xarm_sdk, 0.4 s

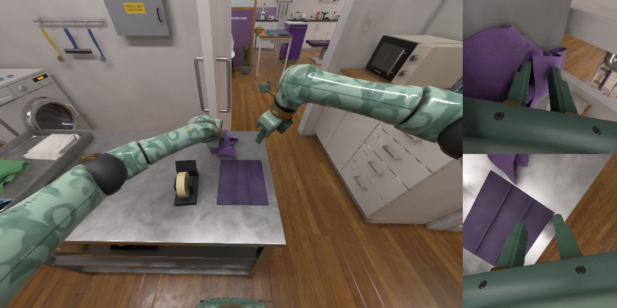R 575 -107 146, 26 22 -94, 70 -71 3, 34. L 725 52 31, 71 -16 -69, 68 -14 72, 24. Base. Head 0 45. Camera 163 0 476, 71 0 -71, 0 -100 0
right.set_servo_cartesian([575.4, -107.5, 146.4, 178.1, -20.1, 45.3])
right.set_gripper_position(262)
left.set_servo_cartesian([724.5, 52.3, 31.3, 133.6, 0.7, 77.8])
left.set_gripper_position(183)
base.move(0.0, 0.0, 0.0)
head.move(0.0, 45.0)

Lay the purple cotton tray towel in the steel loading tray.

right.set_servo_cartesian([575.6, -107.5, 146.3, 178.2, -20.1, 45.3])
left.set_servo_cartesian([729.2, 51.9, 32.3, 133.6, 0.5, 77.8])
left.set_gripper_position(143)
base.move(0.0, -0.1, 0.0)
head.move(-0.1, 45.0)
